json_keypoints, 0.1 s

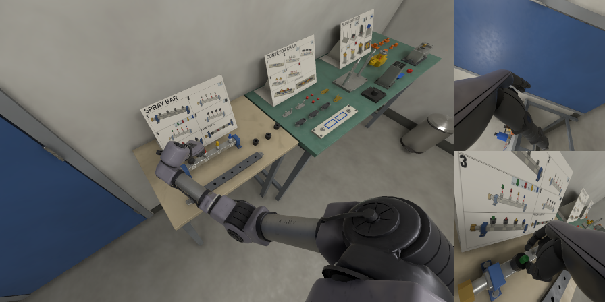R 592 -320 942, -1 -1 -100, 32 -95 0, 7, tips 7 35 121, 23 71 126, 5 43 74, -11 40 66, -27 38 59. L 502 372 928, 42 54 -73, -89 9 -45, 96, tips 15 12 123, 26 -105 124, 5 -106 125, -16 -106 122, -40 -102 103. Base. Head -53 56. Camera 202 -58 1655, 34 -45 -83, -80 -60 0
{"right": {"points": [594.1, -319.3, 1061.9, 588.3, -307.8, 941.8, 596.7, -333.1, 941.9], "thumb": [6.8, 35.4, 120.7], "index": [22.6, 70.8, 125.6], "middle": [5.0, 43.4, 73.7], "ring": [-11.3, 40.0, 65.7], "little": [-27.0, 37.5, 59.0]}, "left": {"points": [451.6, 306.8, 1015.0, 450.2, 377.2, 901.8, 553.4, 367.1, 953.6], "thumb": [15.0, 12.0, 123.1], "index": [25.9, -105.4, 124.4], "middle": [5.0, -106.2, 125.3], "ring": [-16.1, -106.3, 121.7], "little": [-39.7, -102.0, 103.2]}, "base": [0.0, 0.0, 0.000], "head": [-0.923, 0.979]}

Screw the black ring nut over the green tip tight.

{"right": {"points": [595.8, -310.8, 1057.9, 576.2, -288.0, 938.0, 615.4, -332.9, 937.8], "thumb": [19.5, 1.0, 124.3], "index": [22.3, 70.8, 125.3], "middle": [5.0, 43.6, 73.6], "ring": [-11.5, 39.8, 66.0], "little": [-26.6, 37.2, 58.7]}, "left": {"points": [452.5, 310.2, 1016.3, 451.2, 381.1, 903.4, 554.4, 370.8, 955.4]}, "base": [0.2, 0.3, 0.002]}
